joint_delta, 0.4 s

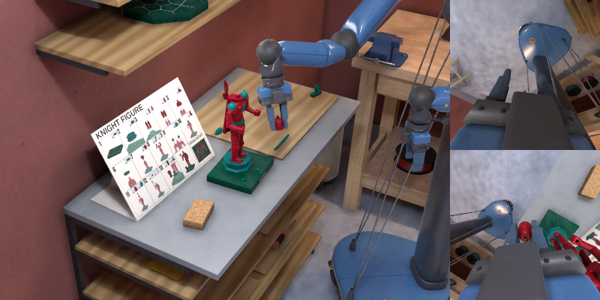R joints -31 43 65 19 -105 -60, 551 156 1108, -13 29 -95, 99 14 -10, 28. L joints 1 -49 144 0 -98 -1, 133 217 996, -7 0 -100, 0 -100 0, 58. Torso joints 830. Base. Camera 847 1809 2170, -7 -82 -57, -100 8 1

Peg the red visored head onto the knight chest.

R514547467455480308472 B500500500
